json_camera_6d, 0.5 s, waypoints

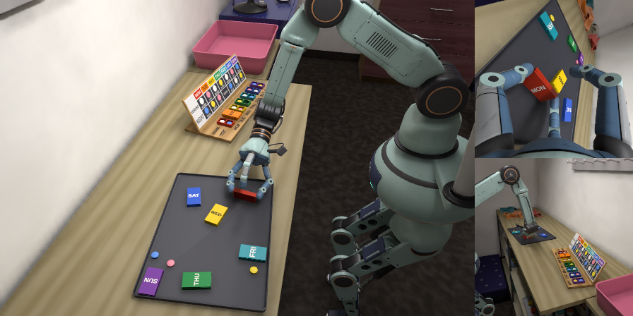R 21 85 958, -28 88 -37, -89 -39 -25, 67, tips 0 -45 146, 31 18 144, -38 23 145. Base. Camera 741, 0 -77 -64
{"arm": {"position": [0.021, 0.085, 0.958], "rotation": [0.364, -0.261, -0.894, -0.888, -0.387, -0.249], "gripper": 0.067, "thumb": [0.000, -0.045, 0.146], "index": [0.031, 0.018, 0.144], "middle": [-0.038, 0.023, 0.145]}, "base": [0.000, 0.000, 0.000]}

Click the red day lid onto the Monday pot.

{"arm": {"position": [0.019, 0.096, 0.952], "rotation": [0.280, 0.040, -0.959, -0.937, -0.208, -0.282], "gripper": 0.054, "thumb": [0.000, -0.041, 0.147], "index": [0.033, 0.019, 0.145], "middle": [-0.035, 0.019, 0.145]}, "base": [0.000, 0.000, 0.000]}
